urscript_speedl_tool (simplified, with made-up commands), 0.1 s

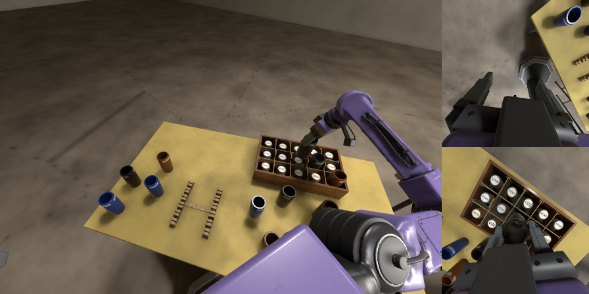R 364 492 473, -14 96 24, 87 0 48, 54. L -489 401 27, 0 100 0, 87 0 48, 94. Base. Head -29 49. Camera 703, 0 75 66, 100 0 0

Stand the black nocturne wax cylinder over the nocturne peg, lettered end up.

right: speedl(in_tool([-0.041, -0.003, 0.146, 0.00, 0.00, 0.00]), a=5)
right: rq_move(126)
left: speedl(in_tool([0.000, 0.000, 0.000, 0.00, 0.00, 0.00]), a=5)
left: rq_move(0)
set_base([0.000, 0.000, 0.00])
set_head([0.00, 0.00])
